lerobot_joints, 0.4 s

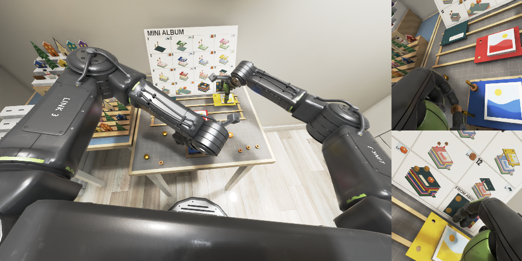R joints 71 22 -78 71 45 -60 47, 648 -90 47, 2 0 -100, 99 14 2, 68, tips 15 5 125, 24 88 126, 6 89 125, -10 40 66, -21 39 59. L joints 91 9 -107 123 66 -110 157, 344 45 75, 0 -1 -100, -74 -67 0, 3, tips 17 -33 106, 19 -58 108, 7 -45 63, -10 -43 56, -22 -42 51. Torso joints 391. Base. Head 5 57. Camera 94 6 547, 55 5 -84, 9 -100 0
{"right_j1.pos": 71.3, "right_j2.pos": 22.1, "right_j3.pos": -78.3, "right_j4.pos": 70.7, "right_j5.pos": 45.3, "right_j6.pos": -60.0, "right_j7.pos": 46.5, "right_grip.pos": 71, "right_thumb_x.pos": 14.8, "right_thumb_y.pos": 5.2, "right_thumb_z.pos": 124.6, "right_index_x.pos": 23.5, "right_index_y.pos": 88.1, "right_index_z.pos": 125.6, "right_middle_x.pos": 6.3, "right_middle_y.pos": 88.6, "right_middle_z.pos": 125.3, "right_ring_x.pos": -9.7, "right_ring_y.pos": 39.7, "right_ring_z.pos": 66.2, "right_little_x.pos": -21.4, "right_little_y.pos": 38.7, "right_little_z.pos": 59.2, "left_j1.pos": 90.5, "left_j2.pos": 9.4, "left_j3.pos": -106.9, "left_j4.pos": 123.4, "left_j5.pos": 66.5, "left_j6.pos": -109.8, "left_j7.pos": 156.8, "left_grip.pos": 3, "left_thumb_x.pos": 17.5, "left_thumb_y.pos": -33.4, "left_thumb_z.pos": 106.3, "left_index_x.pos": 18.6, "left_index_y.pos": -58.3, "left_index_z.pos": 107.7, "left_middle_x.pos": 6.6, "left_middle_y.pos": -45.2, "left_middle_z.pos": 63.1, "left_ring_x.pos": -9.7, "left_ring_y.pos": -43.0, "left_ring_z.pos": 56.3, "left_little_x.pos": -21.7, "left_little_y.pos": -41.8, "left_little_z.pos": 51.2, "t1.pos": 391.0, "forward.pos": 0.0, "left.pos": 0.0, "turn_left.pos": 0.0, "pan.pos": 4.9, "tilt.pos": 56.6}

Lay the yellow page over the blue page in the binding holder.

{"right_j1.pos": 71.3, "right_j2.pos": 22.1, "right_j3.pos": -78.3, "right_j4.pos": 70.7, "right_j5.pos": 45.3, "right_j6.pos": -60.0, "right_j7.pos": 46.5, "right_grip.pos": 71, "right_thumb_x.pos": 15.0, "right_thumb_y.pos": 4.9, "right_thumb_z.pos": 124.6, "right_index_x.pos": 23.6, "right_index_y.pos": 87.9, "right_index_z.pos": 125.6, "right_middle_x.pos": 6.3, "right_middle_y.pos": 89.0, "right_middle_z.pos": 125.3, "right_ring_x.pos": -9.8, "right_ring_y.pos": 39.6, "right_ring_z.pos": 66.2, "right_little_x.pos": -20.9, "right_little_y.pos": 38.8, "right_little_z.pos": 58.6, "left_j1.pos": 90.8, "left_j2.pos": 8.3, "left_j3.pos": -109.3, "left_j4.pos": 122.3, "left_j5.pos": 66.0, "left_j6.pos": -107.5, "left_j7.pos": 157.6, "left_grip.pos": 0, "left_thumb_x.pos": 18.0, "left_thumb_y.pos": -38.7, "left_thumb_z.pos": 103.4, "left_index_x.pos": 19.6, "left_index_y.pos": -52.3, "left_index_z.pos": 104.7, "left_middle_x.pos": 6.6, "left_middle_y.pos": -44.8, "left_middle_z.pos": 63.5, "left_ring_x.pos": -9.8, "left_ring_y.pos": -43.0, "left_ring_z.pos": 56.5, "left_little_x.pos": -21.4, "left_little_y.pos": -41.8, "left_little_z.pos": 51.2, "t1.pos": 390.9, "forward.pos": 0.0, "left.pos": -0.1, "turn_left.pos": 0.0, "pan.pos": 4.9, "tilt.pos": 56.6}
